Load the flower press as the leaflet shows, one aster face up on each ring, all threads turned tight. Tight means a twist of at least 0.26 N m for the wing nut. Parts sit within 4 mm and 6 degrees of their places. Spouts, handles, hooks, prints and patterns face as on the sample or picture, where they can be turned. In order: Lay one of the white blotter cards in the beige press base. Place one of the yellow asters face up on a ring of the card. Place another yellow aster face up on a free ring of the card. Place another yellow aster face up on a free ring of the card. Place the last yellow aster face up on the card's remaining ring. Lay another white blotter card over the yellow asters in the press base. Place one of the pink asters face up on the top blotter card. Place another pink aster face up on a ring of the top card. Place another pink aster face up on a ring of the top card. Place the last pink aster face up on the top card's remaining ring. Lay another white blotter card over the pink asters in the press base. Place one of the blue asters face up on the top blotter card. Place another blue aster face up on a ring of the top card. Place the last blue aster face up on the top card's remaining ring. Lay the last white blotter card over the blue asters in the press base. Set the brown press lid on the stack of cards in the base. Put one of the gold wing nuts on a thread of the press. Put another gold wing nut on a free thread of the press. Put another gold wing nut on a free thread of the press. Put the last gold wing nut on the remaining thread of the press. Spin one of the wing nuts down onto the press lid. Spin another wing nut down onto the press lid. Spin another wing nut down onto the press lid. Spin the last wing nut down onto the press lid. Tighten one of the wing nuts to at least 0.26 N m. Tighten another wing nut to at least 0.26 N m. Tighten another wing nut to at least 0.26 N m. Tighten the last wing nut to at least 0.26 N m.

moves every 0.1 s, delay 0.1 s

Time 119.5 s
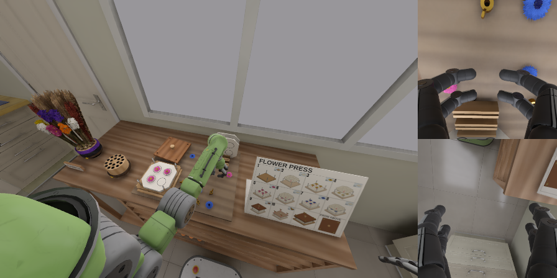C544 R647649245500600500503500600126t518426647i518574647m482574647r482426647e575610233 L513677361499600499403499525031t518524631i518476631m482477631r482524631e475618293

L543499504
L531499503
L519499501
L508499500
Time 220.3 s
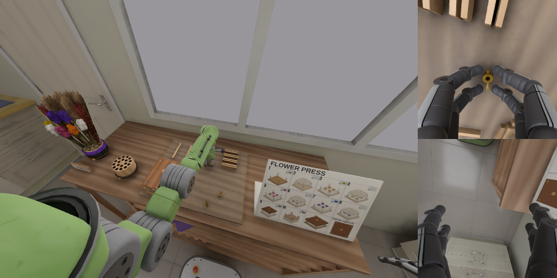C544 R647650245500600500503500600126t518426647i518574647m482574647r482426647e575611233 L501680382500600500493500400014t519515646i518485646m482486646r482515647e475606310

hold
Lt500496500i500504500m500504500r500495500
Lt500496500i500504500m500504500r500495500
Lt500496500i500504500m500504500r500495500
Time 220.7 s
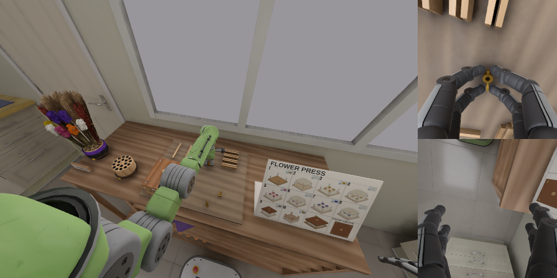C544 R647650245500600500503500600126t518426647i518574647m482574647r482426647e575611233 L501680382500600500493500400006t519511646i518489646m482489646r482510647e475606310

Lt500496500i500504500m500504500r500495500
Li500502500m500499500r500499499
Lt500488494i500518491m500518491r500481490
Lt500477485i500534477m500535477r500465476
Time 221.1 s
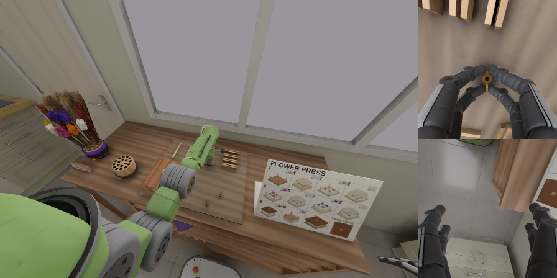C544 R647650245500600500503500600126t518426647i518574647m482574647r482426647e575611233 L501680382500600500493500400001t519508647i518491647m482490647r482508647e475606310

Lt500469477i500544463m500545463r500456463
L499497499t500470479i500543465m500543465r500457465
L499494499
L499488499
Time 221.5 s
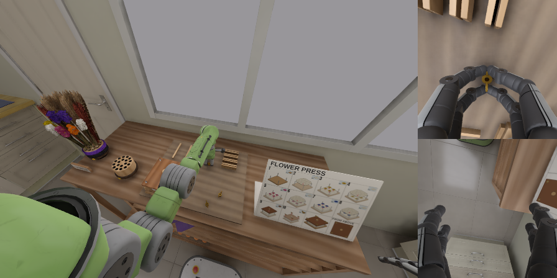C544 R647650245500600500503500600126t518426647i518574647m482574647r482426647e575611233 L501680382500600500493500400000t519505645i518493645m482493645r482506645e475606310

L499481499
L499471499
L499461500
L499457500
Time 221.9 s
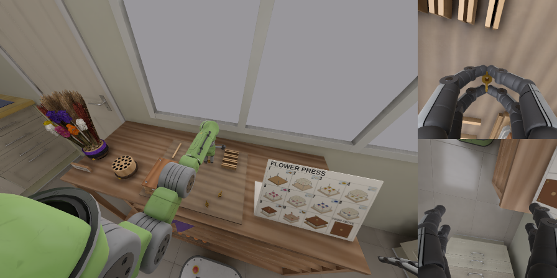C544 R647650245500600500503500600126t518426647i518574647m482574647r482426647e575611233 L501671381500600500493500400000t519505645i518493645m482493645r482506645e475603309

L499461499
L499470499
L499479499
L499488499
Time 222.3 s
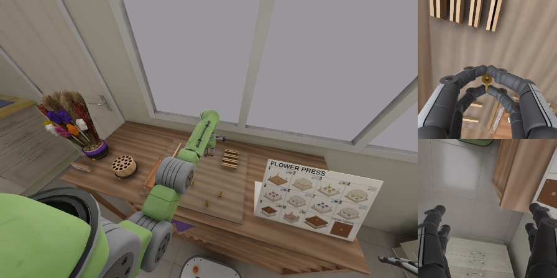C544 R647650245500600500503500600126t518426647i518574647m482574647r482426647e575611233 L501657382500600500493500400000t519505645i518493645m482493645r482506645e475595309

hold
hold
hold
B496502500
B485507499
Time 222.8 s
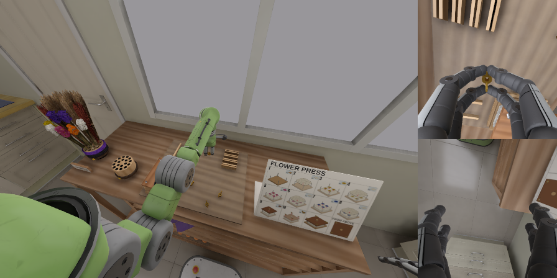C544 R647650245500600500503500600126t518426647i518574647m482574647r482426647e575611233 L501654382500600500493500400000t519505645i518493645m482493645r482506645e475594309

B470513499
B458518498
B454521498
L495496495 B457520498
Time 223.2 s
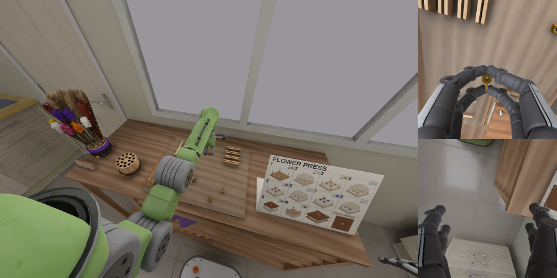C544 R646650243499600499503501600126t518426647i518574647m482574647r482426647e572610230 L500655380500600499493499400000t519505645i518493645m482493645r482506645e473594305

B466515499
B482507499
hold
hold
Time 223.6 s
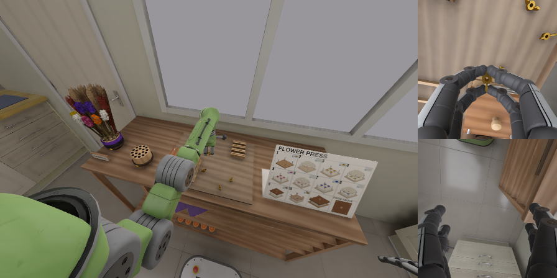C543 R648649247501600501503499600126t518426647i518574647m482574647r482426647e578611237 L503653383501600501493501400000t519505645i518493645m482493645r482506645e478594313

hold
hold
hold
hold
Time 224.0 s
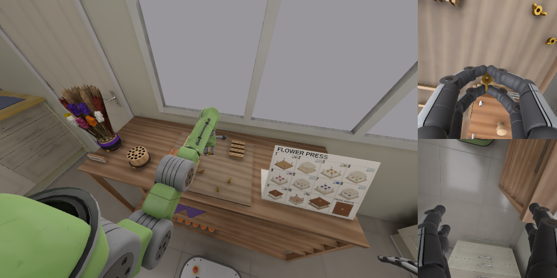C544 R646650244499600499503501600126t518426647i518574647m482574647r482426647e573610231 L501655381500600499493499400000t519505645i518493645m482493645r482506645e473593307

hold
hold
hold
hold
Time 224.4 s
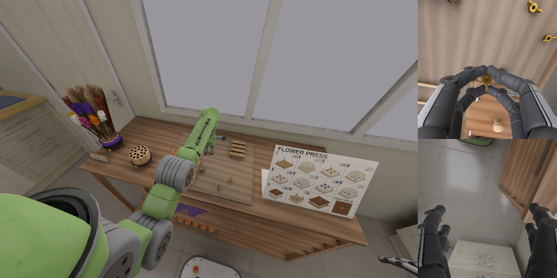C544 R647649245500600500503500600126t518426647i518574647m482574647r482426647e576611234 L502654382500600500493500400000t519505645i518493645m482493645r482506645e476594310

L494499500t500472481i500543465m500543465r500458467
L486499500
L475499504
L466500508
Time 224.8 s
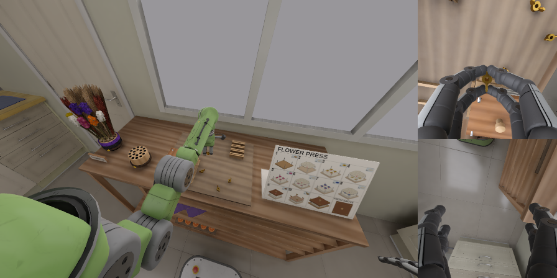C544 R647650245500600500503500600126t518426647i518574647m482574647r482426647e574611233 L500654382500600500493500400000t519506645i518493645m482493645r482506645e474594308

L457501512
L451501513
L448501514
L448500513
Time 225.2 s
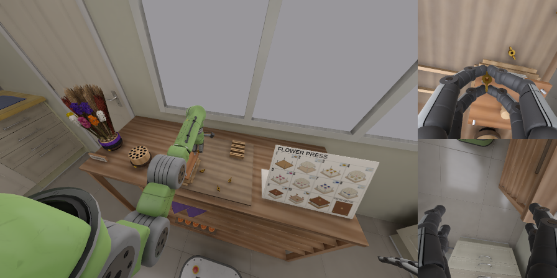C544 R647650245500600500503500600126t518426647i518574647m482574647r482426647e575611233 L483655387500600500493500400000t519506645i518493645m482493645r482506646e467594311

L447501512
L447500513
L447501513500501501500
L448500514
